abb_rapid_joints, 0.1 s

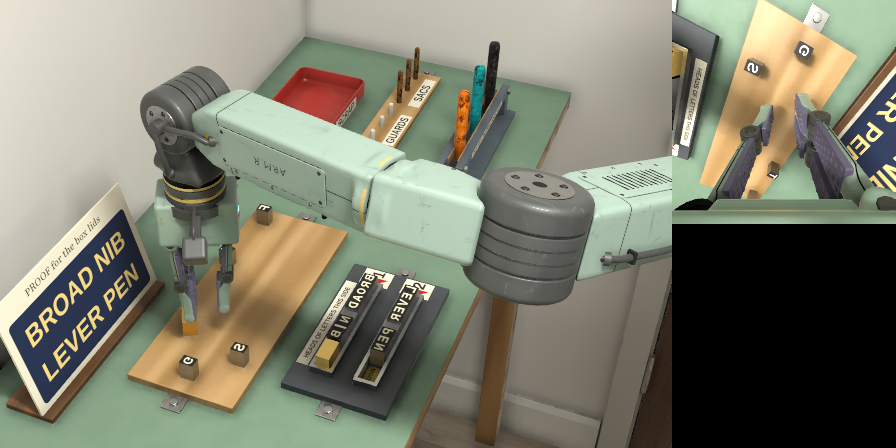R joints -39 107 94 84 72 88 -132, 797 -41 870, -1 -1 -100, 100 -4 -1, 23. Torso joints 603. Base. Camera 753 871 1685, -9 -78 -62, -99 10 1
MoveAbsJ [-38.6,106.6,94.4,84.1,72.3,87.7,-131.9], vmax, fine, tool0;
g_MoveTo 23.3;
Set_torso [602.9];
Set_base [0.0,0.0,0.0];

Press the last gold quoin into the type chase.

MoveAbsJ [-34.9,106.1,96.0,78.9,73.1,87.5,-134.9], vmax, fine, tool0;
